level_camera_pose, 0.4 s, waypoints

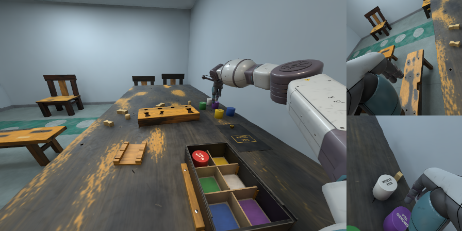R 351 270 931, 0 100 0, 59 -1 81, 45, tips 21 13 153, 21 103 155, 9 54 93. L -479 38 171, 0 100 0, 56 0 -83, 119, tips 21 14 152, 30 -130 154, 6 -130 154. Base. Head -34 24. Camera 1324, 0 41 91, 100 0 0
R588568483500600500559499581045t500500500i500500500m500500500 L380509293500600500556500417119t500500500i500500500m500500500 B500500500 E500500

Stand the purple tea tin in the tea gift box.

R588570483500600500559500581045
